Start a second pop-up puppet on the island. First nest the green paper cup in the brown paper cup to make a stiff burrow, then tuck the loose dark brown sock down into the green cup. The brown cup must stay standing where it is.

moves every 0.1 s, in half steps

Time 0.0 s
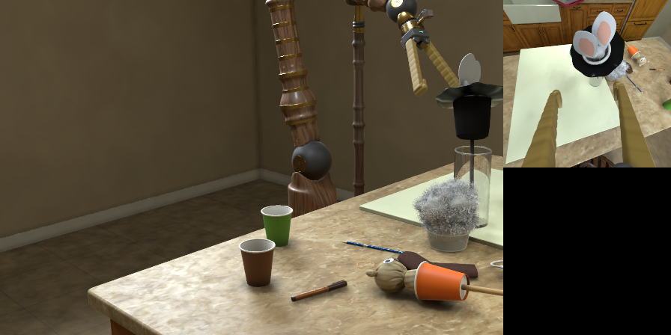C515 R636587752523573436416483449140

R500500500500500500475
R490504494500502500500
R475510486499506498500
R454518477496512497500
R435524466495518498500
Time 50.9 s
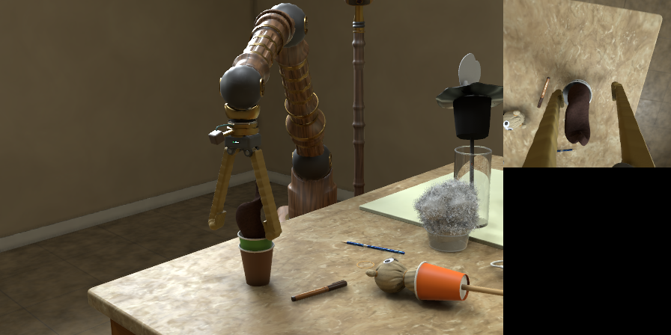C515 R491639622497600496415500553130

hold
hold
hold
R509486495500500500480
R517466489500498500500
R519440488
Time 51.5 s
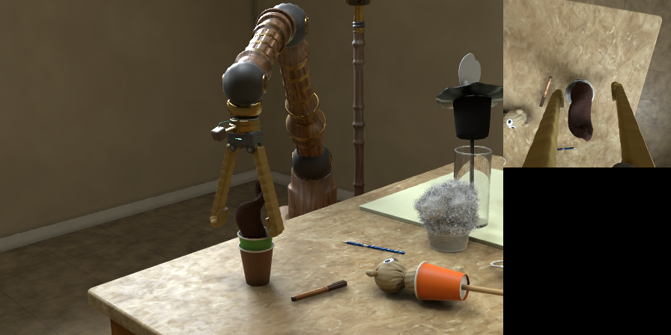C515 R492636621497600496415500553130

R516422492
R517412489500498500500
R519414485500496500460
R529434478500488500460
R539456471500482500466
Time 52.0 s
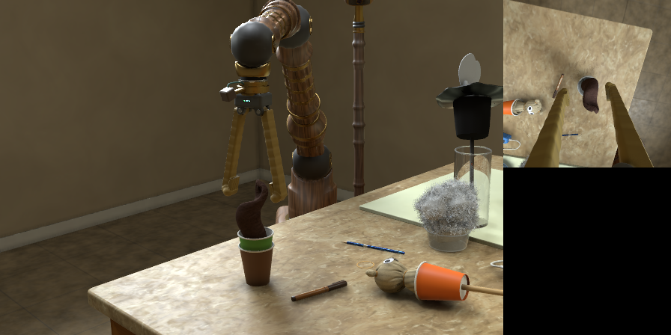C515 R498614617497600495413500549095

R536478474502484499500
R525490483501488497500
R511496490499494498500
hold
hold
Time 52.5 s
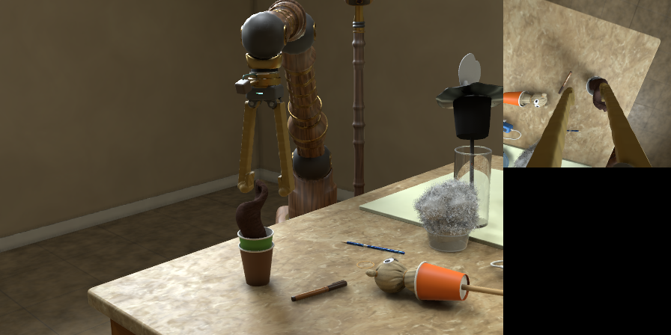C515 R504611613498600495409500541070

hold
hold
R500502500
R499506498
R497510499
R497510499
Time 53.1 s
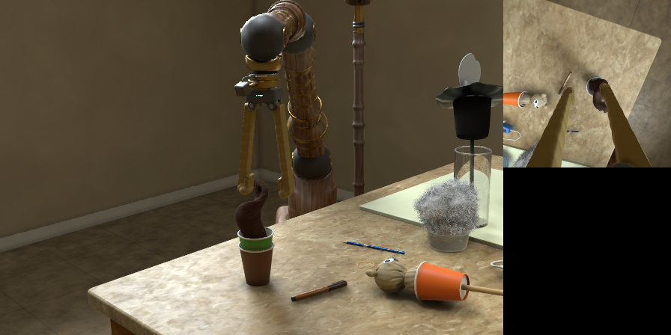C515 R503613613498600495409500541070

R497510499
R496510497
R497510499
R498512501
R500512500
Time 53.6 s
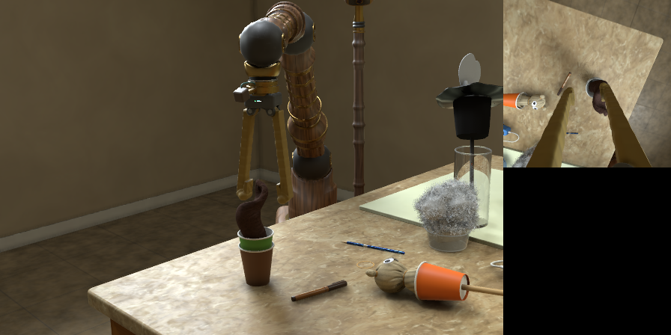C515 R503615612498600495409500541070

R500510500
R500510500
R498510501
R500512500
R503514501
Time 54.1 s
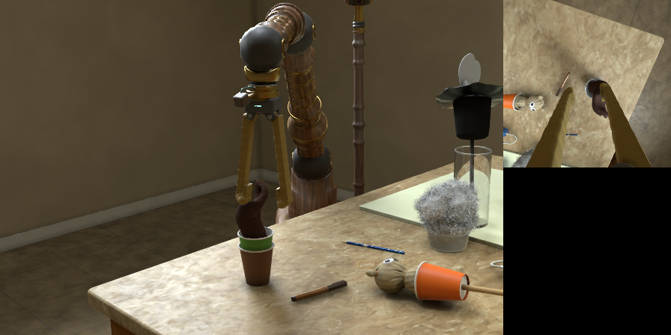C515 R502618613497600495409499541071

R504518500
R501498497500500500500
R503498496499500498500
hold
hold
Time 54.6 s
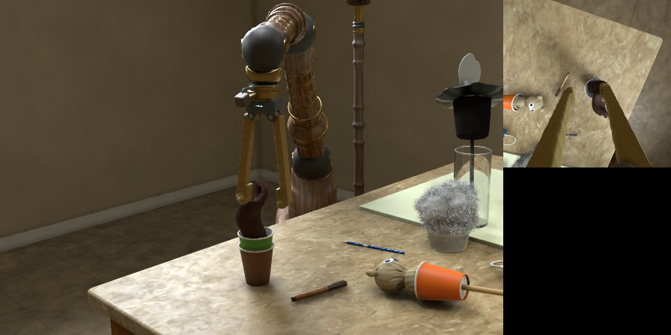C515 R502618613496600496409498541071

hold
hold
R503484496498498496500
R504468495
R503466496
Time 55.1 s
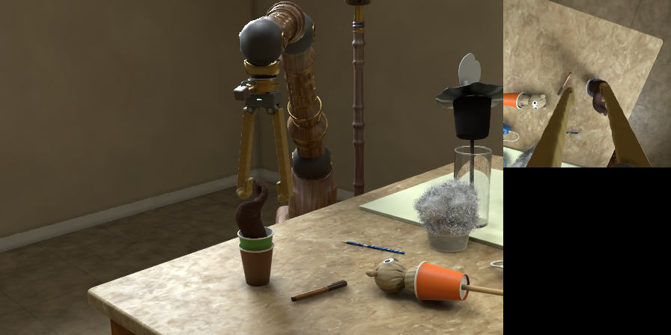C515 R503614612498600495408500540070

R502476499499500498500
R500502500
R501530502
R504548503
R505546504
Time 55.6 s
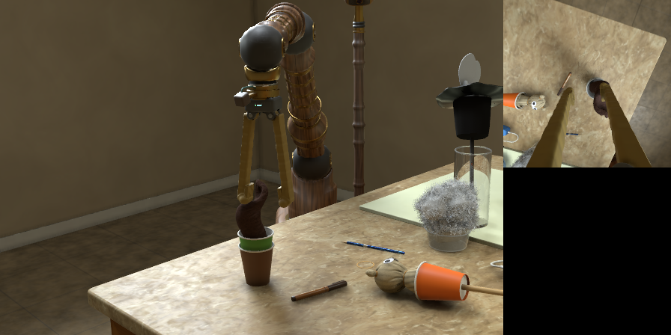C515 R503617613498600495408500540071

R504532503
R505530497
hold
hold
R508508494495498491513
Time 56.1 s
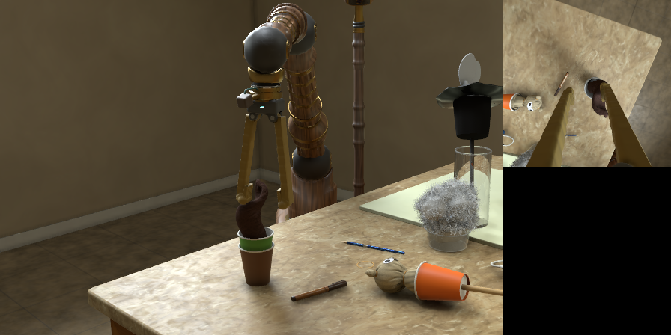C515 R503618613495600497408497540072

R505492497
R494482505
R480478517
R475480525495504498500
R481488528492508502500
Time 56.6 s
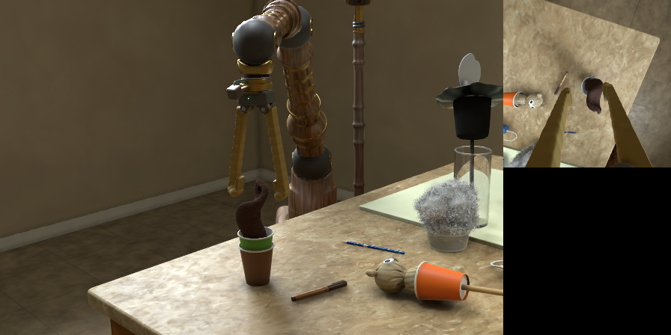C515 R499614617498600493409501541086

R494500523491510505500
R503508519490512507500
R508514516490514507500
R509512518489514506500
R508514516489512506500
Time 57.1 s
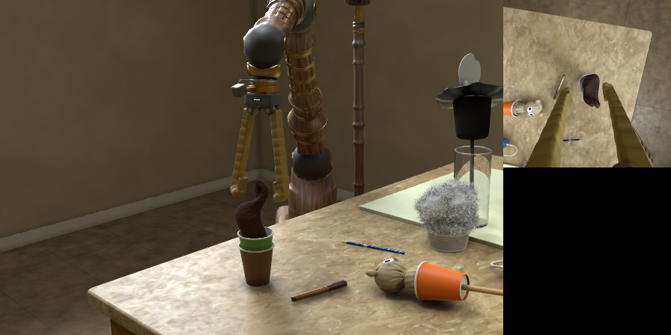C515 R500617622492598484414501552086

R507512517490512507500
R507510514492510506500
R506506511493508504500
hold
R501500502
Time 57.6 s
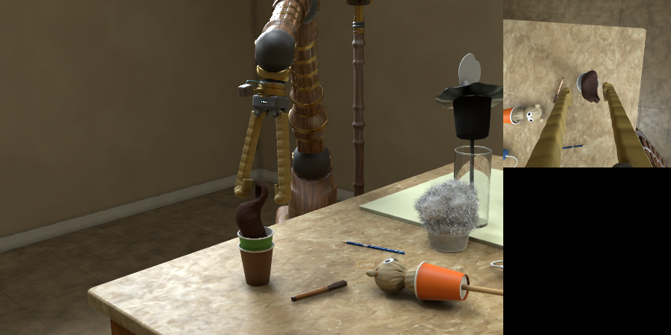C515 R501619624487597479418501558086

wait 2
R500498500500500500460
R500498500500500500460
R500500500500500500460
hold
R500500500500500500460
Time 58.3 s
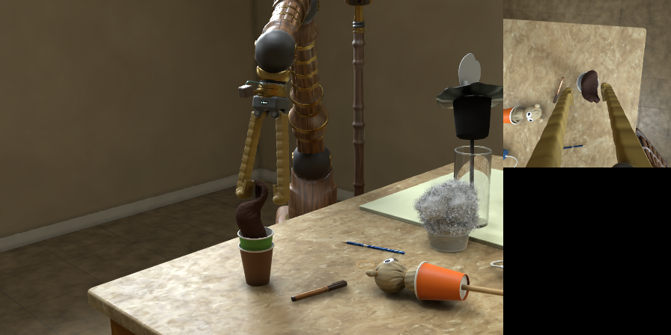C515 R501620624487597479418501558077

R500498500500500500460
R500498500500500500460
R504500498500500500460
R507500496500500500462
hold
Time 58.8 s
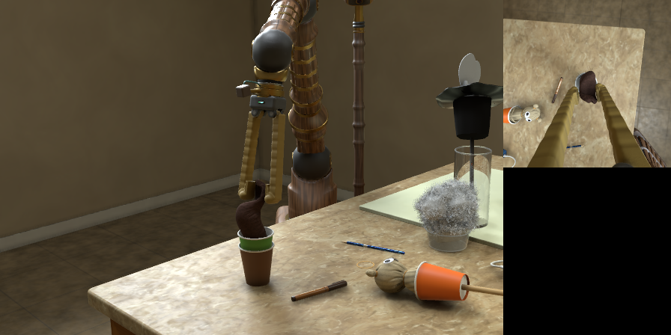C515 R500619625487597479418501557045

hold
hold
hold
hold
R509500495
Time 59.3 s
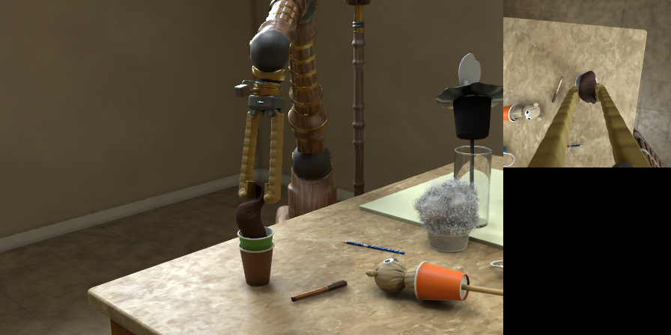C515 R500619625488597478417502555042

R503498496
R501494497
R501490497
hold
hold
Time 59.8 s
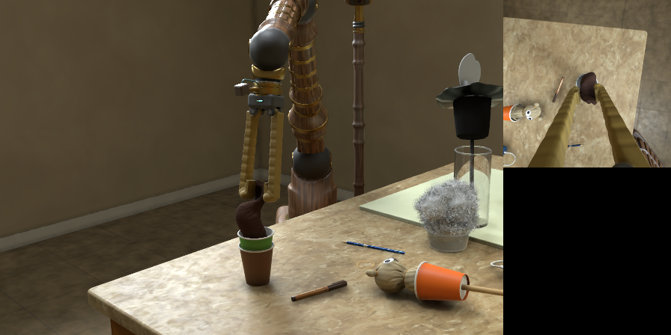C515 R500618624489597479416502555039

hold
R504496512
hold
R503492510
R503486510
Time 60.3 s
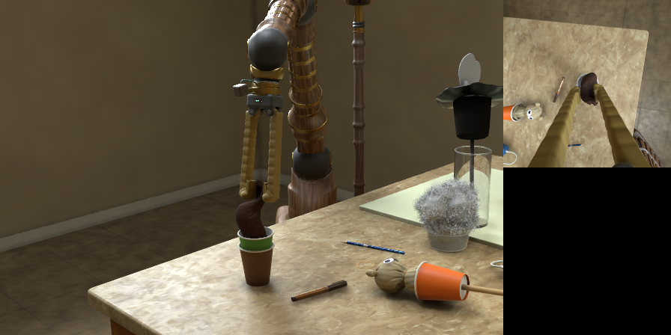C515 R500618624490597479416503554036

R504482512
R502480512
R501482511
R502490508
R502492508
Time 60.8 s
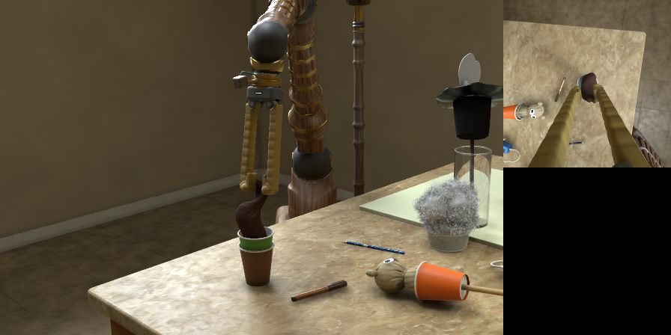C515 R500614624489597478417503555032

R504492507
R502502499500500500500
hold
hold
R508518503
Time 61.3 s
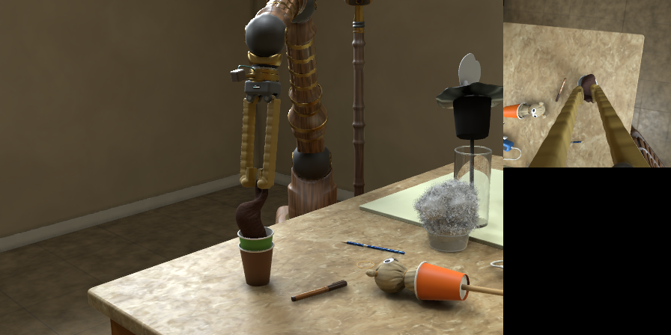C515 R499611624490597477416504555020

hold
R508518503502502499494
R508516503502502499540
R508510503502502499540
R508504503502502499540
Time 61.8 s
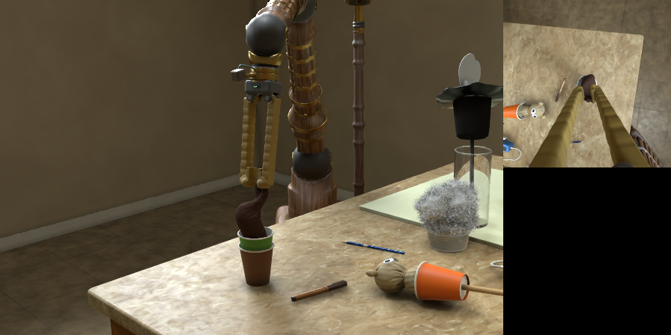C515 R499611624489597478416503555022

R508502503500502500540
R505500502500502500540
R501500497506500503540
R496506493511500508540
R497512490515500512540
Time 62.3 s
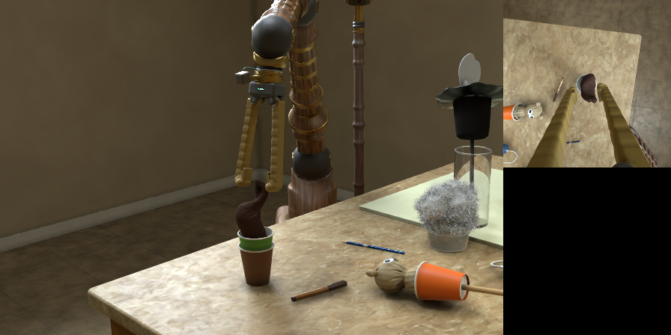C515 R499612624485597483417497555061

R496512488519498515540
R495516487521498514540
R494516488521498514540
R496516488520496517540
R495514487520496517533
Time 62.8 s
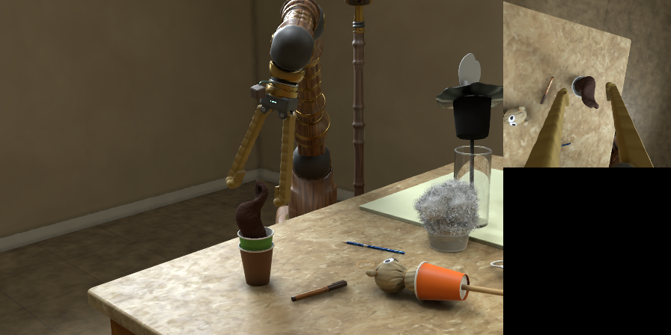C515 R498616620472596501417475550106

R495514487520498517500
R494518488521498514500
R494526489518498513500
R490536494515498512500
R491542500
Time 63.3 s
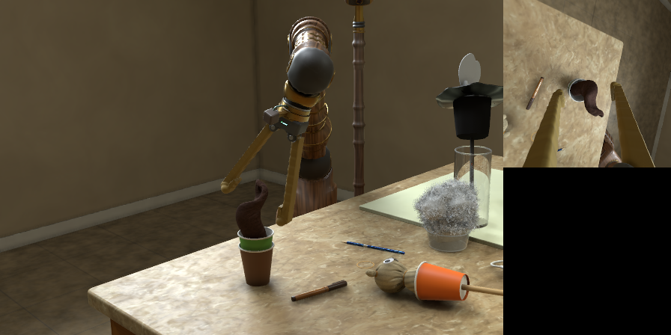C515 R496623617461591515420459543126

R490542503505500504500
R490542503
R492544502
R493536504
R495530503
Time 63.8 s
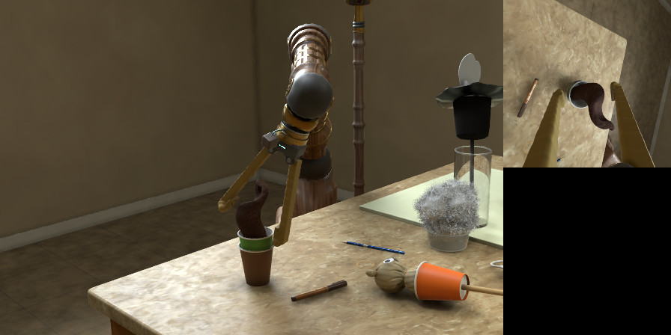C515 R494634618460590516421457543126

R496516502
hold
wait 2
R500498500500500500482
hold
hold
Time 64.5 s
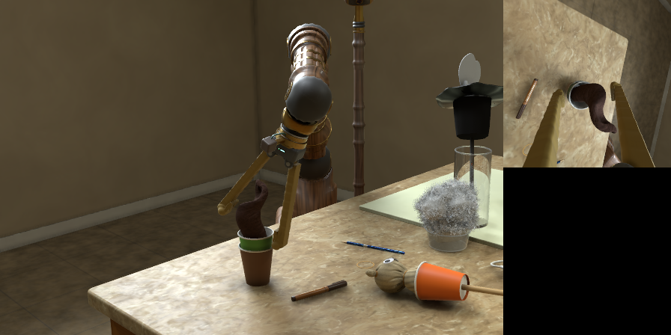C515 R494635618460590516420457543126

hold
hold
hold
hold
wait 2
R500492500
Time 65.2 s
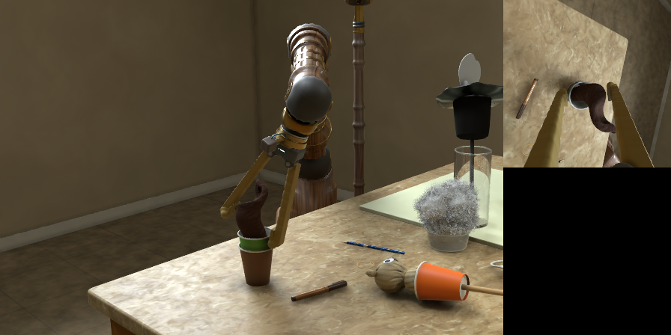C515 R494635618460590516420457543108

R501486502
R499488503
hold
R500500500
hold
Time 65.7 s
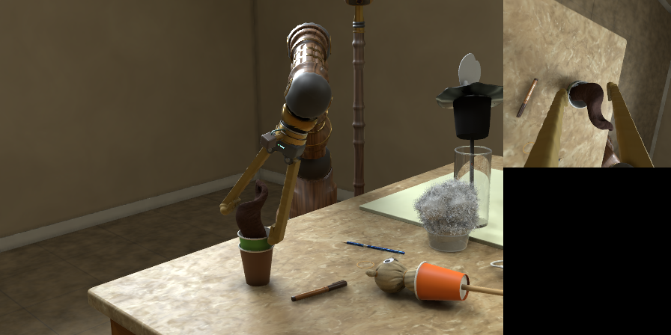C515 R494634619460590516420457543108

R500500500500500500496
hold
hold
hold
hold
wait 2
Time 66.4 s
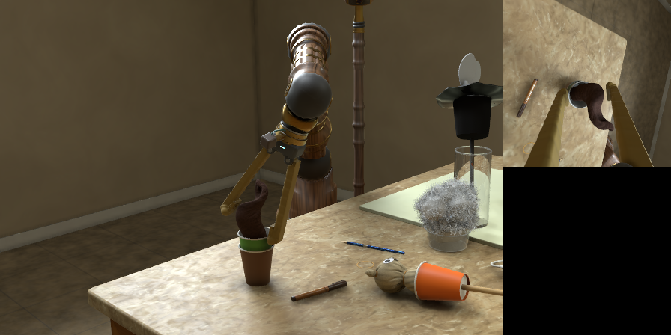C515 R494634618460590516420457543104

R500498500500500500497
hold
hold
hold
R500500500500500500497
hold
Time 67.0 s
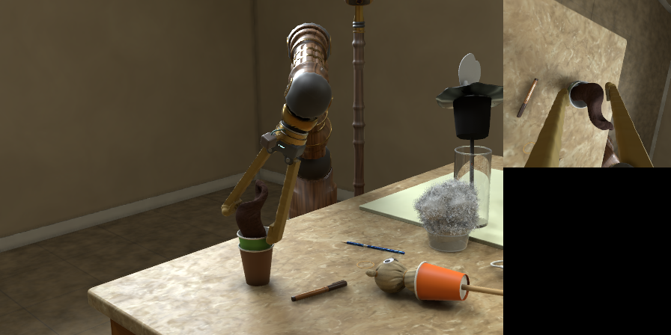C515 R494634618460590516420457543098

hold
hold
R499500503500500500496
hold
R500498500
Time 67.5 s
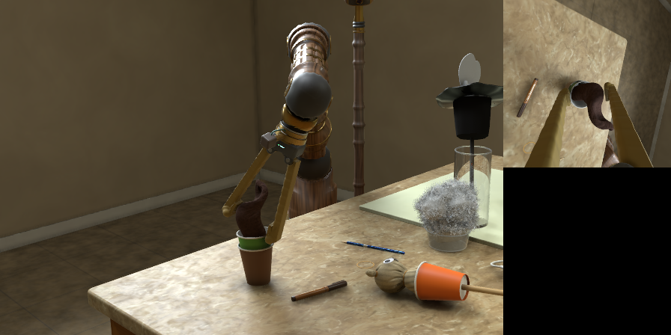C515 R494634619460590516420457543094

hold
hold
hold
R498500501500500500497
hold
hold
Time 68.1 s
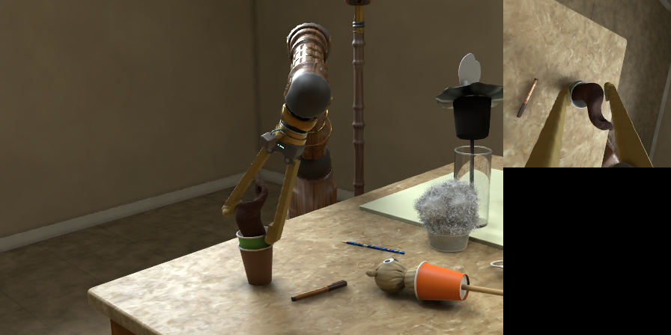C515 R494634618460590516420457543093

hold
hold
hold
hold
R500500500500500500496
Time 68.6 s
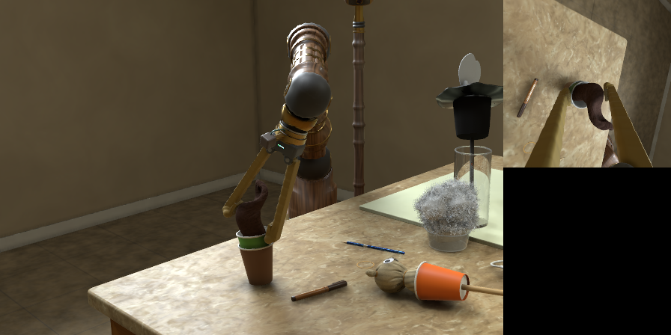C515 R494634618460590516420457543091

hold
hold
hold
hold
hold
hold
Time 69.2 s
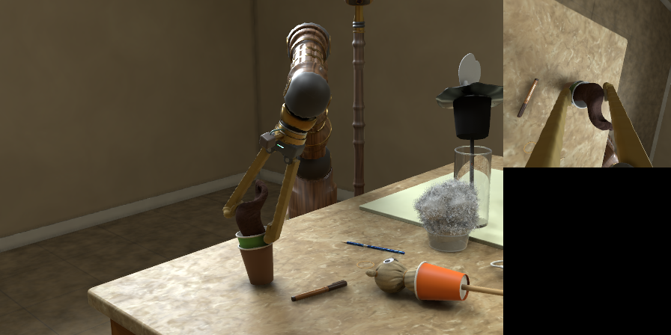C515 R494634618461591516420458543088

hold
R500500500501500502497
hold
hold
hold
R501498502501500502540
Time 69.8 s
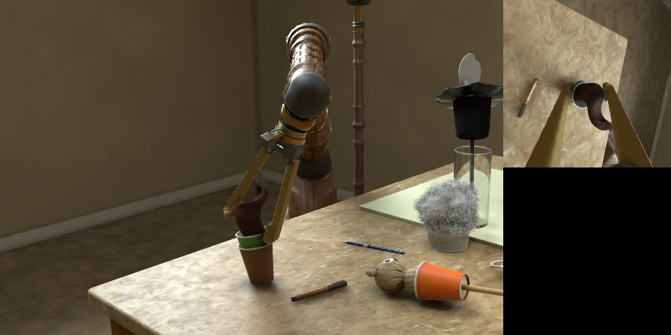C515 R494634618461591516420458543086

hold
hold
R500500500
hold
hold
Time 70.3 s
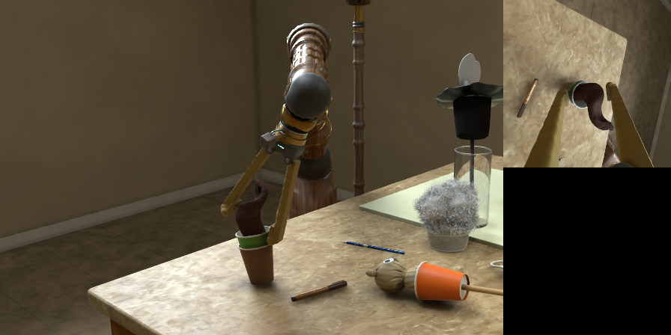C515 R494634618460590516420457543108

hold
hold
hold
hold
hold
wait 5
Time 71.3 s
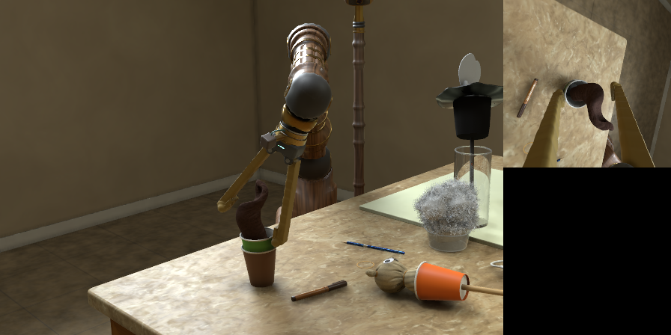C515 R494634618460590516421457543126

R502484499499498498500
R504468500
R505454504498498501500
R505448509
R503440514
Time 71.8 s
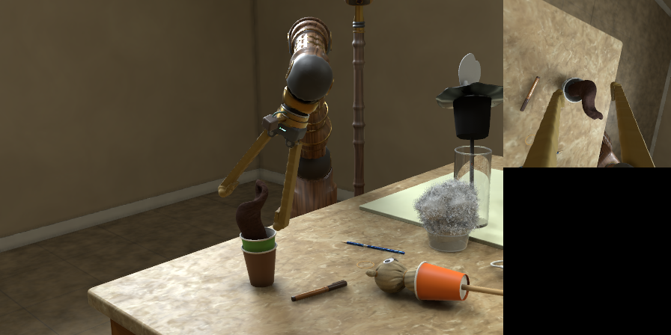C515 R495623620460590514420458542126

R502442521503500501500
R499452528505500504500
R499466532505500509500
R497478529506500511500
R498486522505500509500
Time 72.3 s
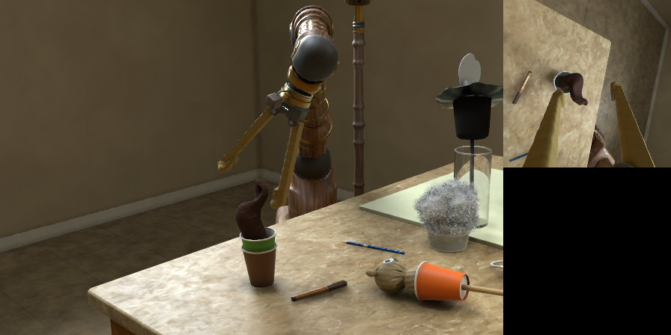C515 R494613627455587517422452540126

R499496512
hold
hold
hold
R498498501
R495496503
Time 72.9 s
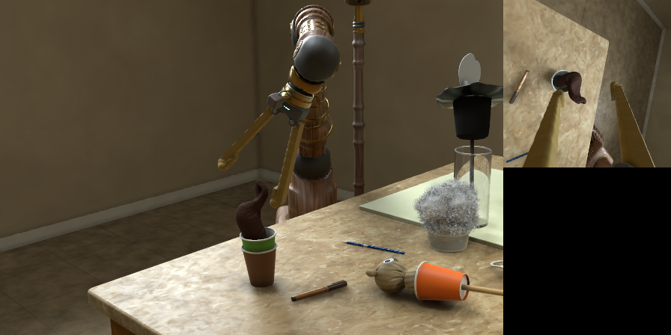C515 R494613628454587518423450540126

R491494505
R491494505
R491492505
R491492505
R491494505
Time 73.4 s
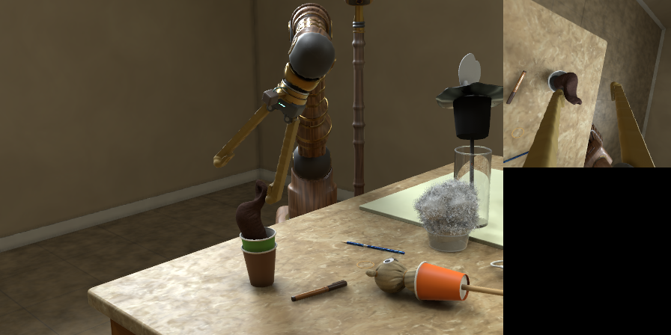C515 R492611629454587518423451540126

R491494505
R489492506
R500500500
hold
hold
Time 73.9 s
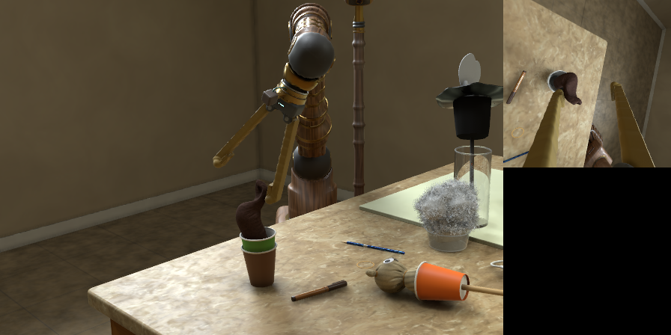C515 R491611629454587518423451540126

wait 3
R498500501
R500502500
R500502500
R500502500
hold
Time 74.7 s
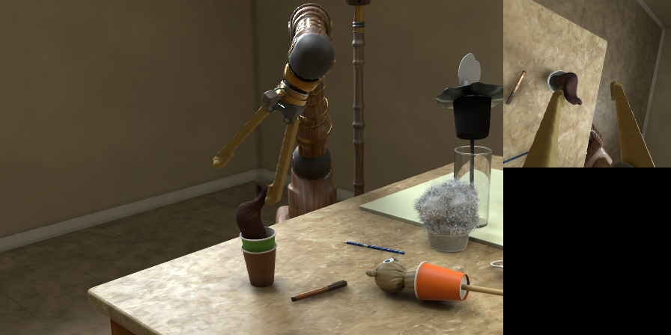C515 R492612629454587518423451540126

R498500501
R496498502
R495498503
R496500502
R498502501
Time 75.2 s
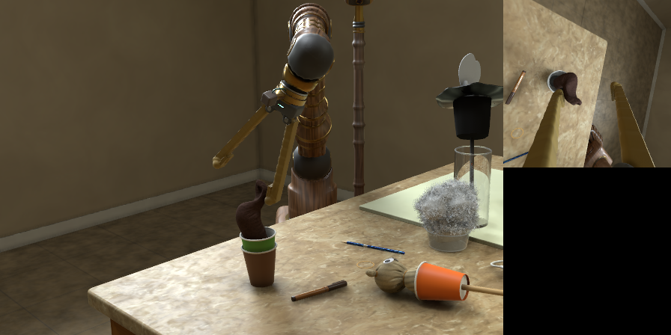C515 R491612629454587518423451540126

R500502500
hold
R498500501
hold
R496498502
R496496502
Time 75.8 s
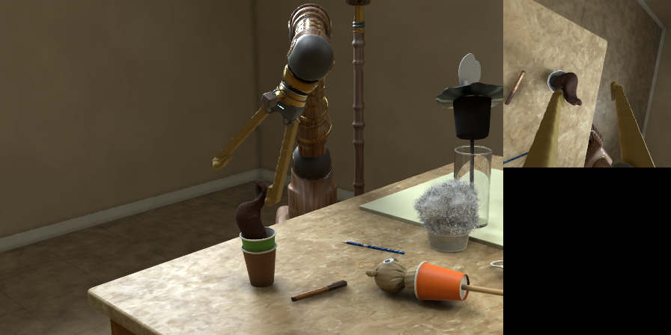C515 R491613629454587518423451540126

hold
R498500501
R500500500
R500500500
hold
R498498501
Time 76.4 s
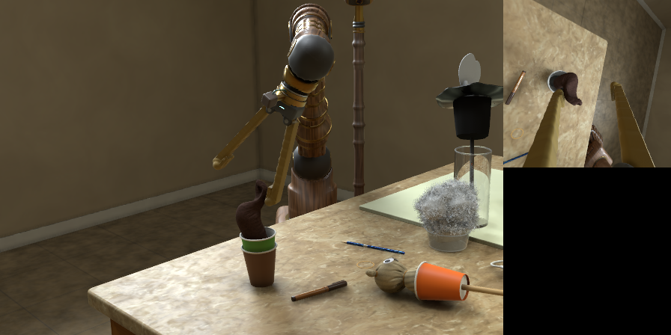C515 R491613629454587518423451540126

R496496502
R496496502
R498496501
R500498500
R502498499
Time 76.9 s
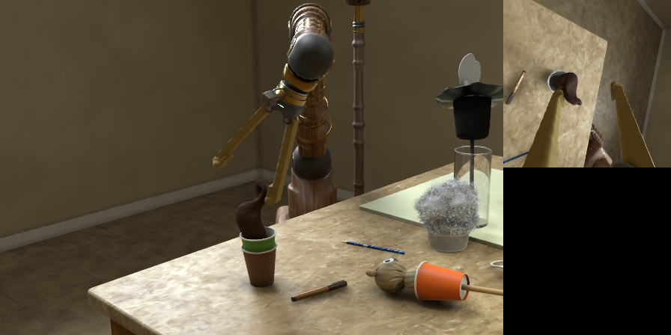C515 R491612629454587518423451540126

hold
hold
R500498500
R498496501
R496496502
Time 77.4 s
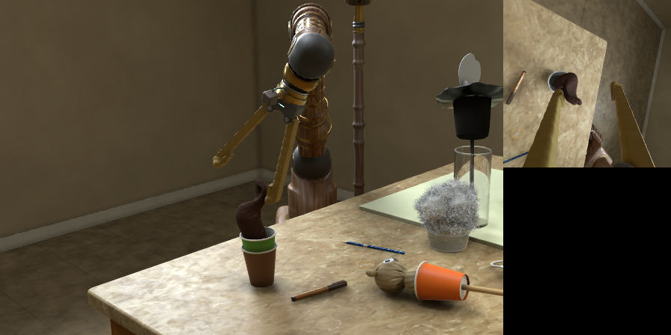C515 R491612629454587518423451540126

R499496503
hold
R498498501
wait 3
R501500502
R502498499
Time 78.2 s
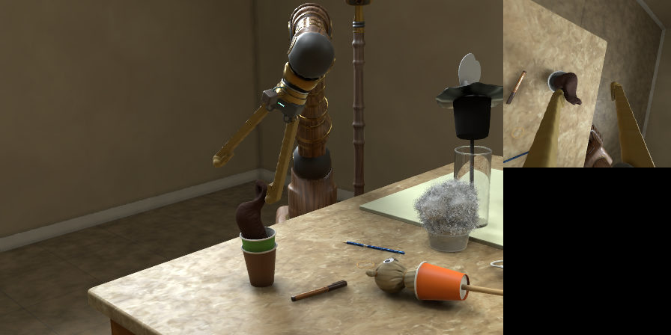C515 R492611629454587518423451540126

R504498498
R502498499
R499496503
hold
R498496501
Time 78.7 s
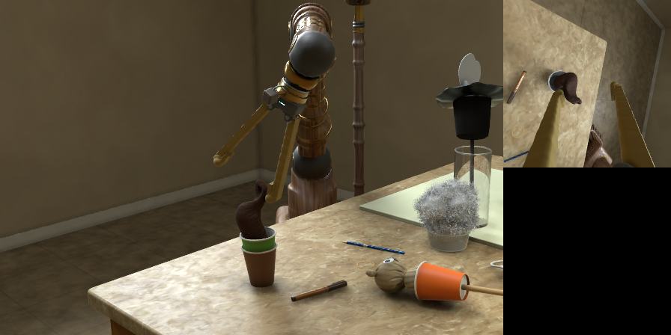C515 R492611629454587518423451540126

R500498500
hold
R502500499
R504500498
R502500499
